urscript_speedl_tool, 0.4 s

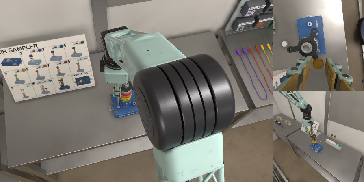R -26 1013 476, 0 100 0, -2 0 -100, 35. Base. Camera 2151, 5 91 42, 100 -5 0

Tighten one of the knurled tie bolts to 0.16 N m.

speedl(in_tool([0.000, 0.000, 0.000, 0.00, 0.00, -1.48]), a=5)
rq_move(204)
set_base([0.000, 0.000, 0.000])
